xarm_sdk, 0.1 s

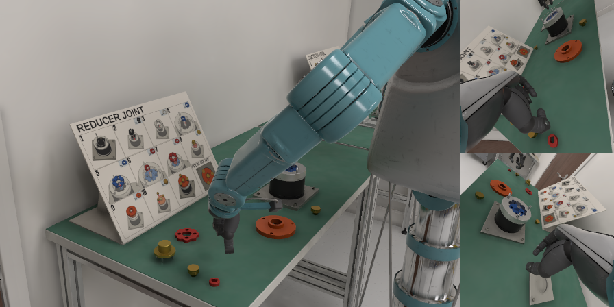R 491 -80 104, 0 0 -100, 26 97 0, 10, tips 16 29 124, 15 65 126, 7 43 74. L 258 442 60, 3 -2 -100, -86 51 -3, 19, tips 17 -23 106, 17 -71 107, 6 -44 74. Base. Camera -363 1022 589, 68 -64 -36, -68 -73 3
right.set_servo_cartesian([490.6, -80.2, 104.3, 179.9, -0.1, 165.2])
right.set_gripper_position(92)
right.move_thumb(15.5, 28.6, 124.2)
right.move_index(15.4, 64.7, 125.6)
right.move_middle(6.6, 43.3, 74.3)
left.set_servo_cartesian([257.7, 442.4, 60.4, -178.2, 0.0, -120.9])
left.set_gripper_position(166)
left.move_thumb(16.6, -23.4, 106.3)
left.move_index(17.0, -70.5, 107.2)
left.move_middle(6.0, -43.7, 74.4)
base.move(0.0, 0.0, 0.0)

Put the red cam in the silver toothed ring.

right.set_servo_cartesian([490.6, -80.2, 104.2, 180.0, -0.1, 165.2])
right.set_gripper_position(94)
right.move_thumb(15.6, 28.0, 124.2)
right.move_index(15.3, 65.4, 124.7)
right.move_middle(6.6, 43.4, 74.5)
left.set_servo_cartesian([248.4, 466.7, 54.9, -178.3, 0.1, -123.7])
left.set_gripper_position(169)
left.move_thumb(16.6, -22.7, 106.0)
left.move_index(16.9, -70.1, 107.3)
left.move_middle(6.0, -43.7, 74.0)
